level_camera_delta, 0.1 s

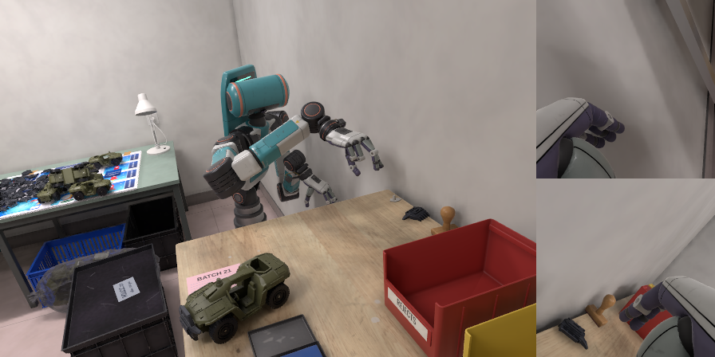R 221 408 909, 28 88 -38, 53 -47 -71, 65, tips 15 8 122, 24 87 123, 6 87 123, -9 32 78, -18 32 70. L 125 745 1324, 0 100 0, -88 0 48, 93, tips 15 10 122, 21 -103 119, 4 -105 123, -13 -106 119, -28 -102 98. Camera 1403, -5 41 91, 99 12 0

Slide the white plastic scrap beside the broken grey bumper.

done
